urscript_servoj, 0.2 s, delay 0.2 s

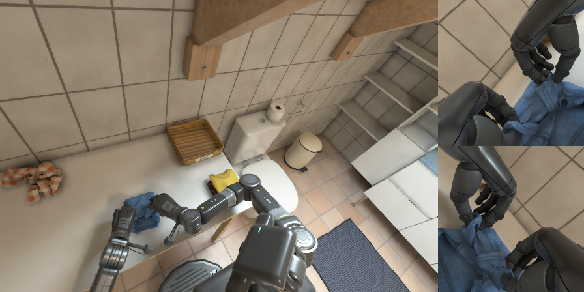R joints 67 14 -91 114 3 -78 72, 443 103 50, 40 12 -91, 79 46 41, 1, tips 16 42 122, 21 59 125, 5 56 124, -12 54 122, -28 56 109. L joints 8 49 -16 131 33 -50 14, 448 204 53, 40 -11 -91, -79 47 -40, 2, tips 16 -41 122, 21 -58 125, 4 -59 125, -12 -55 122, -28 -56 109. Torso joints 247. Base. Camera 90 235 994, 45 -47 -76, -48 -84 23
servoj([1.1700, 0.2469, -1.5824, 1.9892, 0.0501, -1.3597, 1.2628]) # right
rq_move(254) # right
set_thumb([0.016, 0.042, 0.122]) # right
set_index([0.021, 0.059, 0.125]) # right
set_middle([0.005, 0.056, 0.124]) # right
set_ring([-0.012, 0.054, 0.122]) # right
set_little([-0.028, 0.056, 0.109]) # right
servoj([0.1386, 0.8533, -0.2716, 2.2791, 0.5705, -0.8695, 0.2395]) # left
rq_move(249) # left
set_thumb([0.016, -0.041, 0.122]) # left
set_index([0.021, -0.058, 0.125]) # left
set_middle([0.004, -0.059, 0.125]) # left
set_ring([-0.012, -0.055, 0.122]) # left
set_little([-0.028, -0.056, 0.109]) # left
set_torso([0.247])
set_base([0.000, 0.000, 0.0000])

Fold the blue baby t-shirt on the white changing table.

servoj([1.1700, 0.2510, -1.5816, 1.9912, 0.0518, -1.3579, 1.2616]) # right
rq_move(255) # right
set_thumb([0.017, 0.047, 0.120]) # right
set_index([0.021, 0.053, 0.123]) # right
set_middle([0.004, 0.056, 0.124]) # right
servoj([0.1397, 0.8497, -0.2731, 2.2731, 0.5700, -0.8631, 0.2370]) # left
rq_move(255) # left
set_thumb([0.016, -0.046, 0.120]) # left
set_index([0.020, -0.053, 0.123]) # left
set_middle([0.004, -0.057, 0.124]) # left
set_ring([-0.012, -0.054, 0.122]) # left
set_little([-0.027, -0.057, 0.109]) # left
set_base([0.000, 0.000, 0.0001])
